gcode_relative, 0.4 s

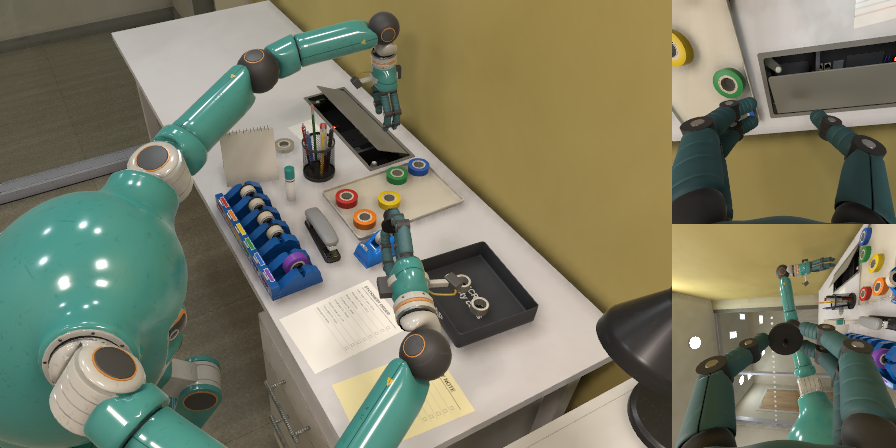R 538 9 290, -10 99 12, -3 11 -99, 31, tips 0 -24 146, 12 24 147, -12 24 147. L 576 593 123, 6 1 -100, -29 96 -1, 59, tips 0 38 145, 12 -37 147, -12 -37 147. Base. Camera 429 -739 985, 1 74 -68, 100 -2 0

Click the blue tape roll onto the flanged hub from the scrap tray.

T1 G91 G1 X0.0 Y0.0 Z0.0 A0.0 B0.0 C0.0 S16.9
T2 G91 G1 X-0.3 Y0.1 Z0.1 A0.0 B0.0 C0.0 S59.0
M100 (base) -1.3 -22.7 -7.2
